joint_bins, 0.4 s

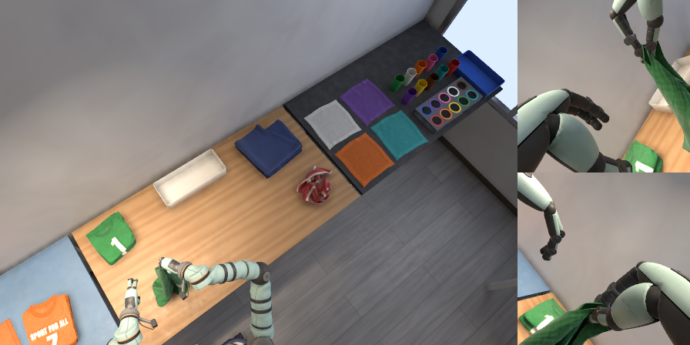R joints 136 64 -56 88 111 -89 70, 598 -81 1215, 34 30 -89, 85 30 43, 0, tips 13 35 105, 18 41 105, 3 39 106. L joints 127 49 -37 89 105 -117 81, 582 44 1197, 36 -15 -92, -85 35 -39, 51, tips 12 -8 104, 18 -71 105, 3 -71 105. Torso joints 83. Base. Camera 248 -182 2662, 29 -27 -92, -59 -80 5

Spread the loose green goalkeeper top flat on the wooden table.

128 128 128 128 128 128 128 0 128 128 128 128 128 128 128 128 128 129 143 139 131 149 125 116 161 128 128 128 128 128 128 128 128 128 128 128 128 128
